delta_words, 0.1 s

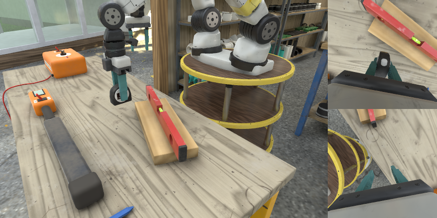R -123 242 1058, 0 100 0, -96 0 -27, 60. L -157 322 687, 0 100 0, 59 0 -81, 32. Camera 453, -1 49 87, 100 2 0

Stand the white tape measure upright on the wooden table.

R right 0 L left 1 up 4 tipaway 0 close 10
